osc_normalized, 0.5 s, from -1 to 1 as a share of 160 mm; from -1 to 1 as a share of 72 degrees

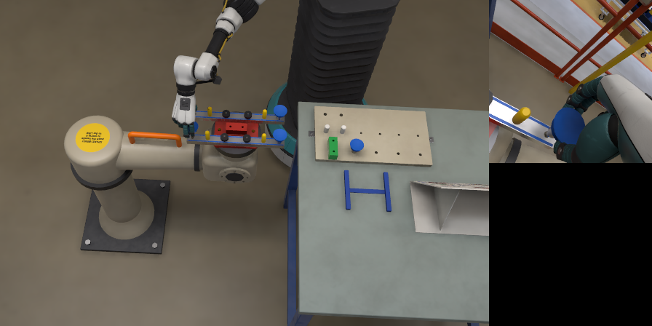R 452 -686 962, -1 1 -100, 97 -26 -1, 36, tips 15 21 124, 23 71 125, 6 71 125, -10 43 56, -22 41 51. Base. Camera 1440 -706 2524, -46 10 -88, 17 99 2

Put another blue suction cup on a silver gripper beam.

[0.001, -0.005, -0.078, 0.000, 0.000, 0.000, 0.57, 0.000, 0.000, 0.000, 0.000, 0.000, 0.000, 0.000, 0.000, 0.000, 0.000, 0.000, 0.000, 0.000, 0.000, 0.000, 0.000, 0.000, 0.000]
